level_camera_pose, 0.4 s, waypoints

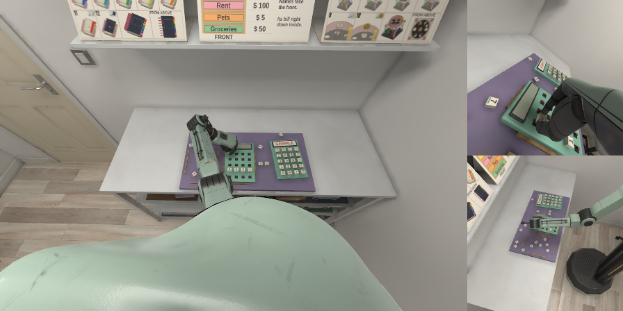R -20 833 555, 8 100 -1, 99 -8 -6, 7, tips 19 38 149, 21 74 150, 9 54 76, -14 52 68. Base. Camera 1754, 0 85 53, 100 0 0
R495708389508600499599492494007t500500500i500500500m500500500r500500500 B500500500

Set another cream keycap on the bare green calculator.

R495712389509600499599491495000t501511497i502489496m500499500r500499500
